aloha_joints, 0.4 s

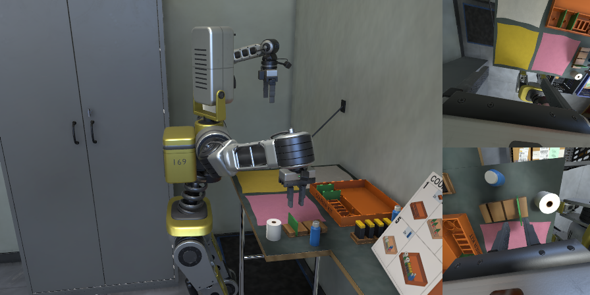R joints 122 52 -119 133 -78 75 -26, 315 -181 110, 0 0 -100, -98 -20 0, 29. L joints -6 135 42 101 -37 104 -141, 310 258 388, 0 0 -100, 0 -100 0, 110. Torso joints 439. Base. Camera -30 -1273 674, 8 95 -31, 100 -9 -1
[-0.108, 2.362, 0.740, 1.770, -0.652, 1.817, -2.462, 1.00, 2.130, 0.908, -2.078, 2.328, -1.359, 1.305, -0.462, 0.26, 0.439, 0.000, 0.000, 0.000]

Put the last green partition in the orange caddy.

[-0.108, 2.363, 0.741, 1.768, -0.651, 1.818, -2.462, 1.00, 2.108, 0.928, -2.155, 2.369, -1.447, 1.251, -0.386, 0.26, 0.438, 0.000, 0.000, 0.000]
